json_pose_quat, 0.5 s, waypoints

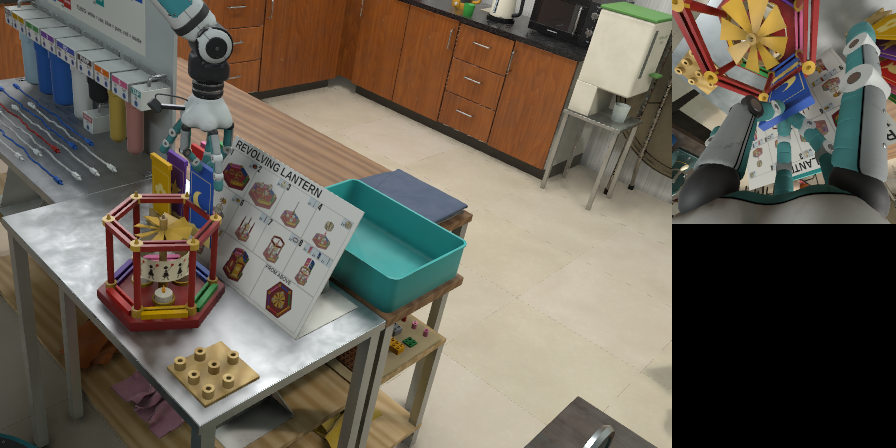R 547 -210 1099, -1 0 -100, 100 -7 -1, 8, tips 0 -12 146, 95 -31 143, 7 10 146, -7 10 146, -89 -29 145. Base. Camera -258 -1159 1715, 70 51 -50, 65 -75 14
{"arm": {"position": [0.547, -0.210, 1.099], "rotation": [0.006, -0.730, -0.683, 0.004], "gripper": 0.008, "thumb": [0.000, -0.012, 0.146], "index": [0.095, -0.031, 0.143], "middle": [0.007, 0.010, 0.146], "ring": [-0.007, 0.010, 0.146], "little": [-0.089, -0.029, 0.145]}, "base": [0.000, 0.000, 0.000]}

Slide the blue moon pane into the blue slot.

{"arm": {"position": [0.547, -0.209, 1.041], "rotation": [0.004, -0.730, -0.683, 0.003], "thumb": [0.000, 0.013, 0.127], "index": [0.094, -0.031, 0.143], "middle": [0.000, -0.012, 0.131], "ring": [0.000, -0.011, 0.132], "little": [-0.090, -0.029, 0.145]}}
